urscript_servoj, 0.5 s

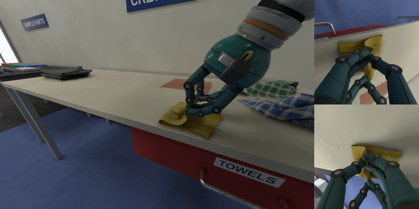R joints 98 78 -82 119 -90 47 10, 486 -137 862, 20 42 -88, -54 -70 -46, 0, tips 0 -8 145, 12 4 146, -12 3 146. L joints 120 10 -87 90 -100 100 161, 414 -89 861, 33 33 -88, 48 75 46, 0, tips 0 8 146, 12 -2 147, -12 -2 146. Torso joints 413. Base. Head 0 26. Camera 192 0 974, 90 0 -44, 0 -100 0
servoj([1.7152, 1.3570, -1.4348, 2.0778, -1.5700, 0.8284, 0.1687]) # right
rq_move(255) # right
set_thumb([0.000, -0.008, 0.145]) # right
set_index([0.012, 0.004, 0.146]) # right
set_middle([-0.012, 0.003, 0.146]) # right
servoj([2.0893, 0.1788, -1.5262, 1.5739, -1.7467, 1.7489, 2.8059]) # left
rq_move(255) # left
set_thumb([0.000, 0.008, 0.146]) # left
set_index([0.012, -0.002, 0.147]) # left
set_middle([-0.012, -0.002, 0.146]) # left
set_torso([0.413])
set_base([0.000, 0.000, 0.0000])
set_head([0.0004, 0.4510])

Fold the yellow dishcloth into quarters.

servoj([1.5840, 1.4580, -1.4517, 2.1457, -1.6587, 0.6548, 0.1293]) # right
set_thumb([0.000, 0.001, 0.141]) # right
set_index([0.012, -0.003, 0.143]) # right
set_middle([-0.012, -0.005, 0.143]) # right
servoj([2.0754, 0.0215, -1.5848, 1.4479, -1.7741, 1.7678, 2.8435]) # left
set_thumb([0.000, -0.003, 0.141]) # left
set_index([0.012, 0.006, 0.143]) # left
set_middle([-0.012, 0.005, 0.143]) # left
